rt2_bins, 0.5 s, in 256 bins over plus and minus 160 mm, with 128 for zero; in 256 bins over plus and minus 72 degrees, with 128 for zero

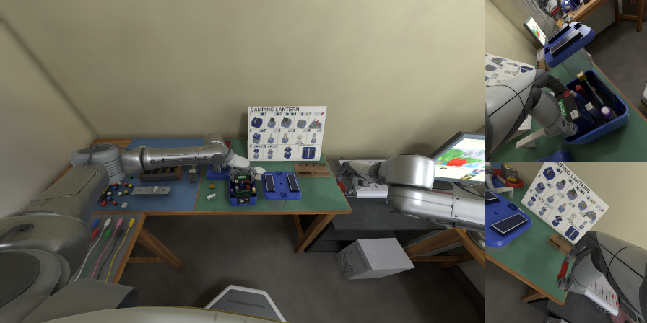R 541 -312 183, 0 0 -100, 98 20 0, 22, tips 14 24 134, 17 76 136, 7 49 68, -12 47 60. L 597 78 74, -2 1 -100, -21 98 1, 64, tips 12 -10 134, 26 -90 135, 7 -91 135, -11 -47 60. Base. Head 8 46. Camera 136 10 683, 69 10 -72, 14 -99 0

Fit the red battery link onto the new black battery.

0 128 128 128 128 128 128 236 128 128 128 128 128 128 128 128 128 128 128 128 128 128 124 128 128 128 133 128 141 131 129 122 129 129 122 129 128 128 128 128 128 128 128 128
